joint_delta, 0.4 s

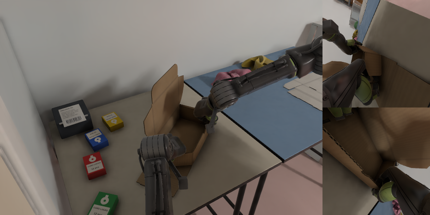R joints 97 3 -114 75 64 -73 45, 574 -27 31, 3 -55 -83, 91 37 -21, 0, tips 15 40 123, 17 53 123, 6 45 63, -10 43 55, -22 42 51. L joints 33 38 -26 101 64 -70 -62, 534 199 5, 47 9 -88, -14 99 3, 0, tips 11 -33 109, 20 -47 105, 6 -46 63, -10 -43 55, -22 -42 50. Torso joints 284. Base. Camera 71 495 616, 69 -42 -59, -54 -84 -3

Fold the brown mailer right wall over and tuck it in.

R518508495594516423619500t501509497i501493498m500499500r500501501l501499501 L528468478465494498489500t504488493i501504497m500501500r500500501l501501501 T501 B500500500
